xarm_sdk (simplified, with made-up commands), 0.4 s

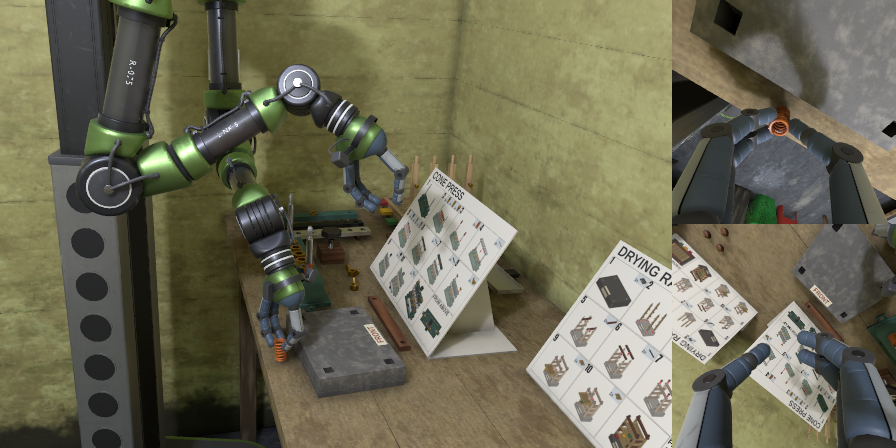R 433 -191 333, 42 4 -91, -82 43 -37, 29, tips 0 -24 146, 12 23 146, -12 23 146. L 262 -202 45, 0 0 -100, 70 -71 0, 12, tips 0 12 145, 12 -16 146, -12 -18 147. Base. Camera 345 -1281 700, 1 93 -36, 100 1 5
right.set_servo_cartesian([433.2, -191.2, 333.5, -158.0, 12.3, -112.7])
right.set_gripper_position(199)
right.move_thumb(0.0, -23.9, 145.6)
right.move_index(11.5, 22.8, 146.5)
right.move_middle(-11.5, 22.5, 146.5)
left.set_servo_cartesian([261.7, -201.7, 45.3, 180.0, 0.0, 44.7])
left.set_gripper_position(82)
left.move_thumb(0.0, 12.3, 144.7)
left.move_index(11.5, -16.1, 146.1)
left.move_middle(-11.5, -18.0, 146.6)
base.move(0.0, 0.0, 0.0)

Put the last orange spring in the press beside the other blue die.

right.set_servo_cartesian([433.1, -191.0, 333.5, -158.0, 12.2, -112.7])
right.set_gripper_position(200)
right.move_thumb(0.0, -23.4, 145.4)
right.move_index(11.5, 22.3, 146.1)
right.move_middle(-11.5, 21.9, 145.9)
left.set_servo_cartesian([246.7, -154.3, 116.6, 182.7, 0.3, 54.5])
left.set_gripper_position(2)
left.move_thumb(0.0, -0.7, 138.7)
left.move_index(11.5, -5.0, 142.1)
left.move_middle(-11.5, -3.9, 141.6)
base.move(0.0, 0.1, 0.0)
